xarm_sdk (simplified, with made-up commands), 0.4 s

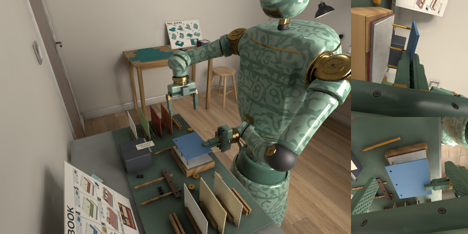R 441 -111 206, 0 17 -98, -100 0 0, 110. L 406 28 96, 100 0 -4, 4 0 100, 3. Base. Camera 799 627 699, -33 -77 -54, -91 41 -2
right.set_servo_cartesian([440.5, -111.5, 205.7, -179.9, 10.0, -89.8])
right.set_gripper_position(848)
left.set_servo_cartesian([406.5, 28.0, 96.1, 92.2, -0.2, 89.7])
left.set_gripper_position(23)
base.move(0.0, 0.0, 0.0)

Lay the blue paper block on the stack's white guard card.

right.set_servo_cartesian([440.5, -111.5, 205.5, -179.9, 10.0, -89.8])
left.set_servo_cartesian([405.8, 28.5, 91.6, 92.2, -0.2, 89.7])
left.set_gripper_position(0)
base.move(0.0, 0.1, 0.0)
